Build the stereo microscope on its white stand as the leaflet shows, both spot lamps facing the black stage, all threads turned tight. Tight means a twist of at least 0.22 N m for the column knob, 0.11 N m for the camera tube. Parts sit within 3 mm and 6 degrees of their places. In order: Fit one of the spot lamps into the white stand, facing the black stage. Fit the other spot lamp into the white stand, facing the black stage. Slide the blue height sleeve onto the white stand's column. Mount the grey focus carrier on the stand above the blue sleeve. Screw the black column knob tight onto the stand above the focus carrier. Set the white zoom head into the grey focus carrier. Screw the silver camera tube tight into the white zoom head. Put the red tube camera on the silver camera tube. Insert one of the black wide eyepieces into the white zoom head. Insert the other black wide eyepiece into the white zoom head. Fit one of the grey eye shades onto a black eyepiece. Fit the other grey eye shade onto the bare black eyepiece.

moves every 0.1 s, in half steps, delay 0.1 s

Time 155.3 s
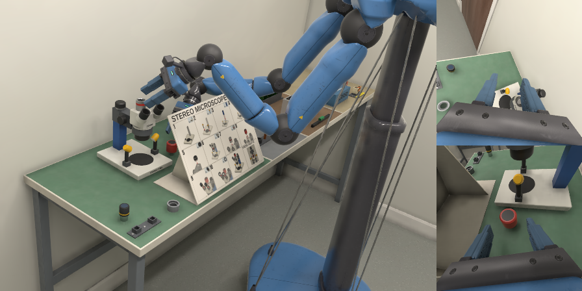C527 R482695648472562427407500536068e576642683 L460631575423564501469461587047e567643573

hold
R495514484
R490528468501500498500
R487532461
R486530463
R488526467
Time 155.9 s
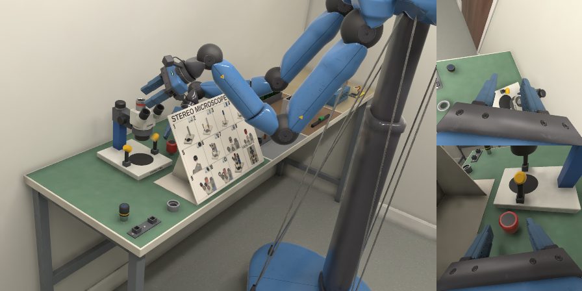C527 R479701641473563427407500535068e571639681 L460631574423564501469462587047e567643573

R492522473500500500460
R494512486500500500460
R498504495500500500460
hold
R500500500500500500460
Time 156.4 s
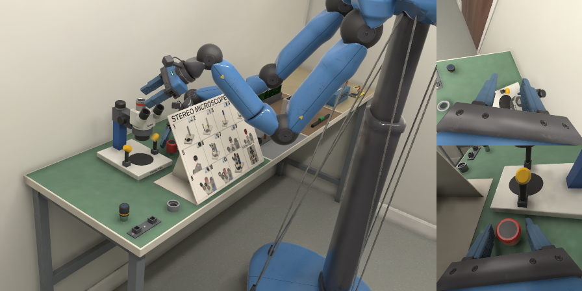C527 R478705636473563427406501535049e567637679 L460631574423564501469462587047e567643573

R500500500500500500460
R500500500500500500490
R500500500500500500490
R500500500500500500490
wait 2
R500478500499500502500
R500454500
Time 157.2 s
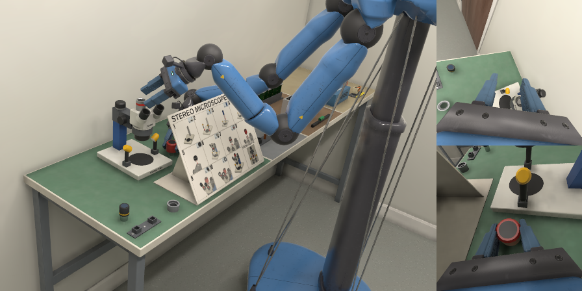C527 R478705636473563427406501535041e568637679 L460631574423564501469461587047e567643573

R495428504499502502500
R491408509
R485394515
R479388518500502500500
R476384519
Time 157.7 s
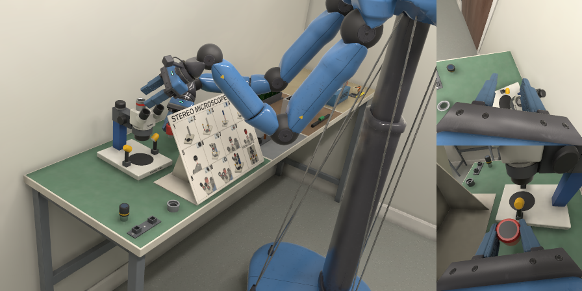C527 R475681639471562427407499537041e571639680 L460631574423564501469461587047e567643573

R478386520
R475386521500502500500
R474386515
R467392494
R461404468500502500500
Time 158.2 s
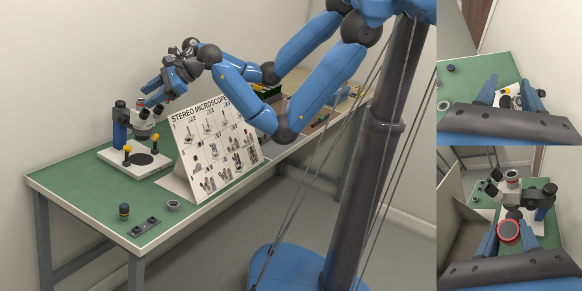C527 R468650644469562428408499539041e561632682 L460631575423564501469462587047e567643573

R454434434
R447464408499502502500
R447486396
R452496399500504500500
R466510425
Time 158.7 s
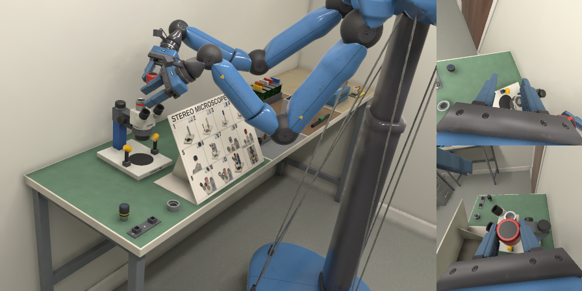C527 R454637622469562428408500540041e548619671 L460631574423564501469462587047e567643573

R482520454
R493516480
R497506496
hold
hold
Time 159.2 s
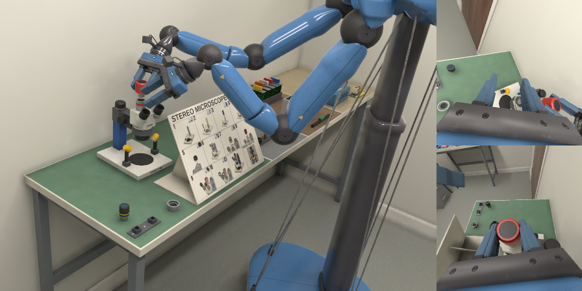C527 R450640613468562429409500541041e547617668 L460631575423564501469462587047e567643573

R502502501
R502506501
R500508500
R500510500
R502510501
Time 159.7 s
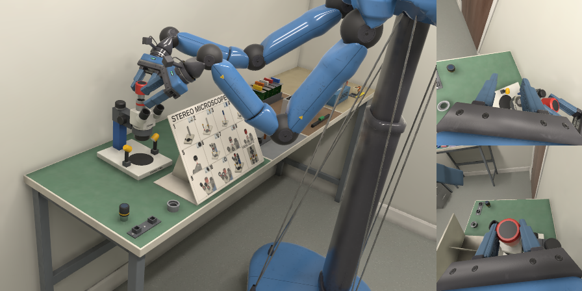C527 R450642613468562429409500541041e547617668 L460631574423564501469461587047e567643573

R503510499
R501510498
R500510500
R500510500
R502510501
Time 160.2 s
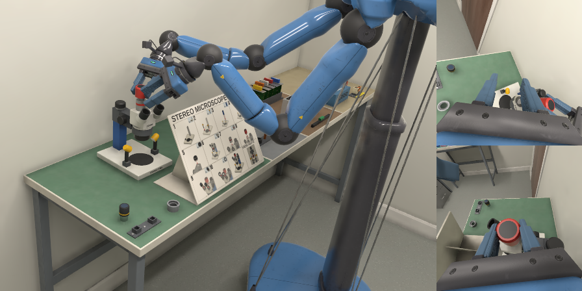C527 R450645613468562429409500541041e547617668 L460631574423564501469461587047e567643573

R502510501
R500508500
R500508500
R500506500
R502506501
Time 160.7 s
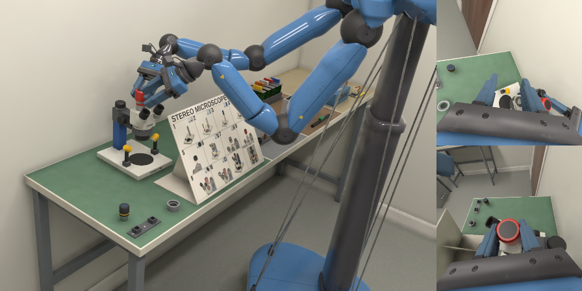C527 R450647613468562429409500541041e547618668 L460631574423564501469462587047e567643573

hold
hold
R500500500500500500500
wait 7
R500500500500500500514
hold
hold
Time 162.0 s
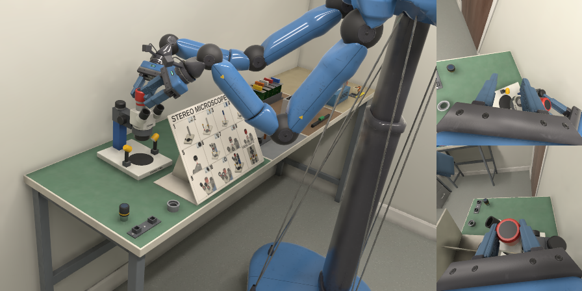C527 R450647613468562429409500541041e547618668 L460631574423564501469461587047e567643573

hold
R502496501 L501502498
R509486516501500498500 L505520482496500500500
R517476536 L509544462489498499500
R523466555503504504500 L512566448487496500500
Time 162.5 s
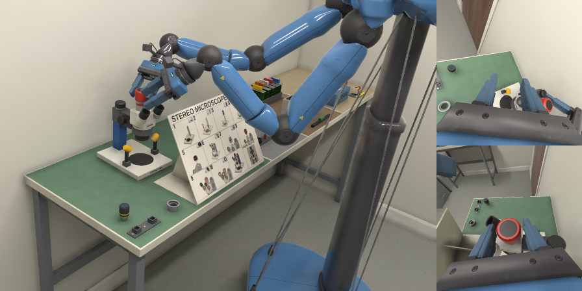C527 R451645616468563429409500541055e549620670 L460635572423564499469464588047e570645572

R528458570504508509500 L513580437484496500507
R533462586509514514500 L513588434482496499500
R537470597511518517500 L511590438482496499500
R537474604511518517500 L509592441482494499500
R536476606511520517500 L505594444480494499500
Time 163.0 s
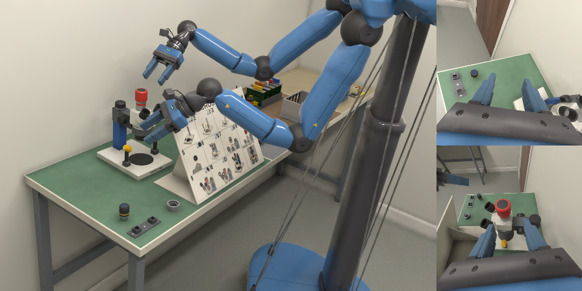C527 R460636638452563438415486551055e562633678 L463658554424564486465478591054e583649570

R535476608512520520500 L503596447480496499500
R535476608512520520500 L502598449482496499500
R535476603513520518500 L500594453482494499500
R534476598511518517500 L501590455484494500500
R528480579509514514500 L501572464487496500500
